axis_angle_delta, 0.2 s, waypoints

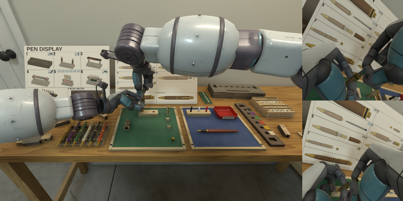R 806 33 109, -1 2 -100, 92 -39 -1, 0, tips 24 45 133, 27 70 136, 9 55 79. L 809 32 56, 8 -91 -40, -99 -12 9, 1, tips 25 -42 134, 27 -71 135, 9 -56 79. Base. Head 0 32. Camera 269 0 418, 84 0 -54, 0 -100 0

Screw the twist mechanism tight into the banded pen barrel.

right position: -0.2 0.3 0.0; rotation: -0.05 0.00 -1.00 29.5; thumb: 0.1 0.8 -0.4; index: 0.2 -1.0 -0.6; middle: 0.0 0.0 0.0
left position: -0.1 0.2 -0.1; rotation: -0.03 0.94 0.34 0.5; gripper: 0.0; thumb: 0.5 -1.8 -0.8; index: 0.4 2.1 -1.6; middle: 0.0 0.0 0.1
base: 0.0 0.0 0.0
head: 0.0 0.1
